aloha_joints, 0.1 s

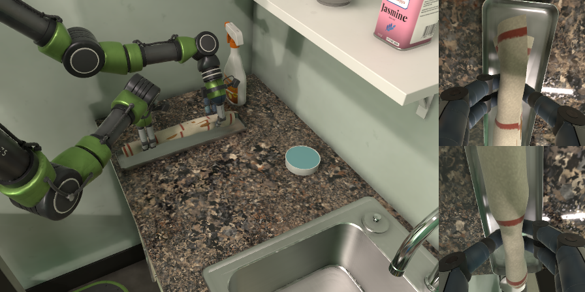R joints -41 12 84 31 -70 128, 429 156 50, 0 0 -100, -1 -100 0, 11, tips 0 -14 146, 12 14 147, -12 14 147. L joints 0 34 50 40 -86 86, 660 157 48, 0 0 -100, 0 -100 0, 9, tips 0 14 145, 12 -12 147, -12 -13 146. Torso joints 803. Camera 262 -746 837, 30 67 -67, 90 -43 -3
[0.008, 0.594, 0.879, 0.695, -1.503, 1.499, 0.07, 0.000, 0.014, 0.145, 0.012, -0.012, 0.147, -0.012, -0.013, 0.146, -0.724, 0.214, 1.462, 0.538, -1.215, 2.230, 0.09, 0.000, -0.014, 0.146, 0.012, 0.014, 0.147, -0.012, 0.014, 0.147, 0.803]

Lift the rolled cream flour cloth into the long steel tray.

[0.007, 0.595, 0.871, 0.695, -1.498, 1.496, 0.06, 0.000, 0.013, 0.145, 0.012, -0.010, 0.146, -0.012, -0.012, 0.146, -0.724, 0.214, 1.456, 0.539, -1.209, 2.226, 0.08, 0.000, -0.013, 0.146, 0.012, 0.013, 0.146, -0.012, 0.013, 0.146, 0.803]
